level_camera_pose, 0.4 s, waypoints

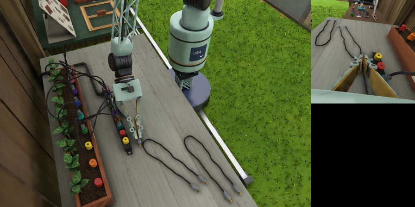R -87 893 529, 22 64 -73, -95 -1 -30, 4. Camera 930, 0 79 62, 100 0 0
R478723382522564427405499470004

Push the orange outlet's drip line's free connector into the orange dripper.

R483724392540564435415500447000
